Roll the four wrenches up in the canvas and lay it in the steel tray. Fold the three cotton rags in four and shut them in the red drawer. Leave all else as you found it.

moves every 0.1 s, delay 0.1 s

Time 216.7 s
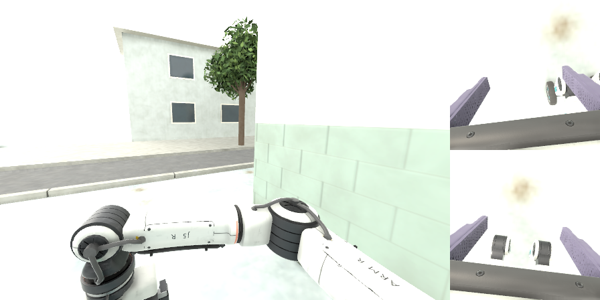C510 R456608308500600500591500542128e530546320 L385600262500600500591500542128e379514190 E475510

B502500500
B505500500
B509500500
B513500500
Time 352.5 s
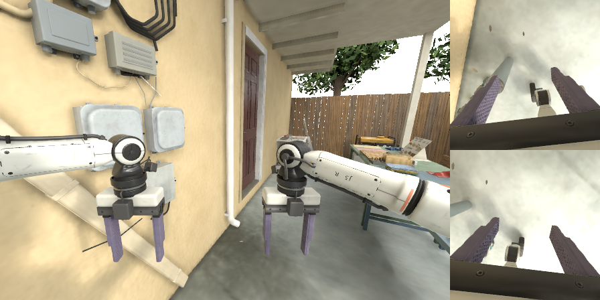C511 R541590349500600500600500499090e590537296 L449585339500600500600500500090e402515286 E500512

B573498468
B573498468
L501500500 B573498468
B574498468
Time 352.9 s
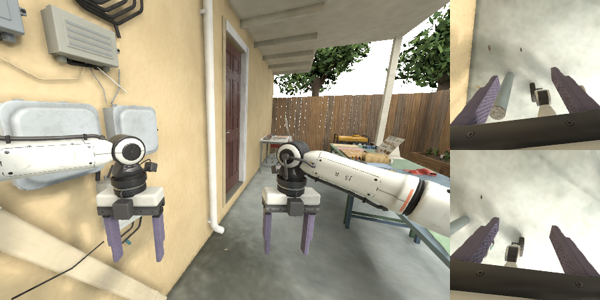C511 R541590349500600500600500499090e590537296 L449585339500600500600500500090e402515286 E500512

B574498468
B573498468
B571498469
B569498470
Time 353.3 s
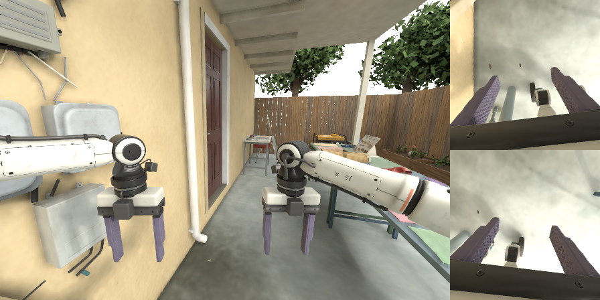C512 R541590349500600500600500499090e590537295 L449585339500600500600500500090e402515286 E500512

L500500500 B568498471
B566498471
B563498472
B560499474
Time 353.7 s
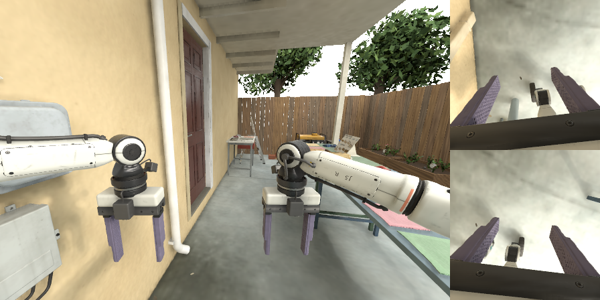C512 R541590349500600500600500499090e590537295 L449585339500600500600500500090e402515285 E500512

B557499475
B553499477
B549499479
B545499480
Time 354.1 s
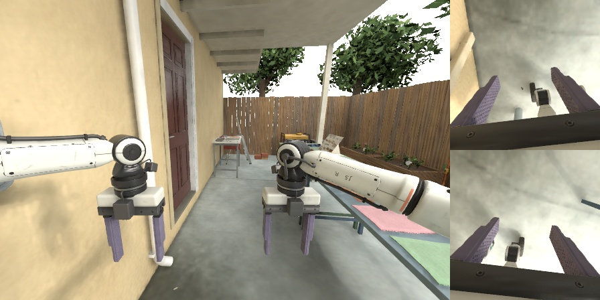C512 R541590349500600500600500499090e589537294 L449585339500600500600500500090e402515284 E500512

B541499482
R499500500 L499500499 B537500484
B532500486
B527500488
